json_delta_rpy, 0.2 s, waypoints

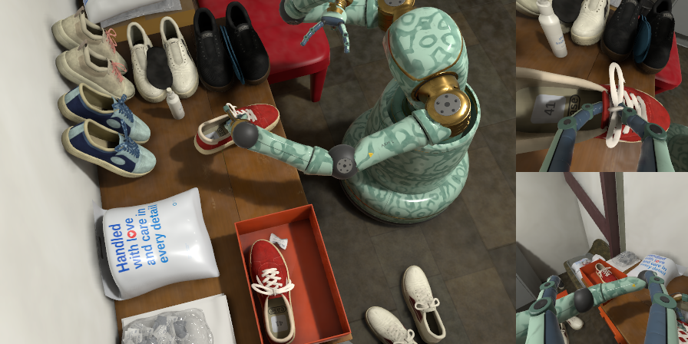R 382 0 431, 54 83 -14, 82 -56 -10, 83, tips 0 -50 96, 0 49 97. L 612 -55 128, 10 -71 -70, -96 -25 12, 9, tips 0 18 97, 0 -1 95. Camera 655 619 1250, -6 -41 -91, -97 25 -5

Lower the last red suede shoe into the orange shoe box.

{"right": {"position": {"x": -0.6, "y": 0.6, "z": 0.2}, "rotation": {"roll": 0.0, "pitch": 0.1, "yaw": 0.0}}, "left": {"position": {"x": -0.1, "y": -0.2, "z": 25.0}, "rotation": {"roll": -0.1, "pitch": 0.1, "yaw": 0.0}, "grip": 0.00, "thumb": {"thumb_x": 0.0, "thumb_y": -20.6, "thumb_z": -9.3}, "index": {"index_x": 0.0, "index_y": 22.8, "index_z": -16.9}}}
